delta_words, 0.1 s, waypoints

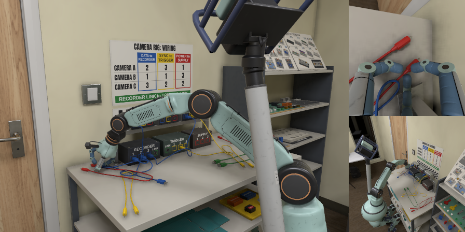R -336 439 1078, -51 83 22, -4 -28 96, 17, tips 0 -17 132, 15 9 133, -14 9 132. Base. Camera 1296, 0 20 98, 100 0 0

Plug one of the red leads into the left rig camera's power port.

R down 3 away 1 tipaway 0 close 6t500505500i496497500m503497500 B500500500
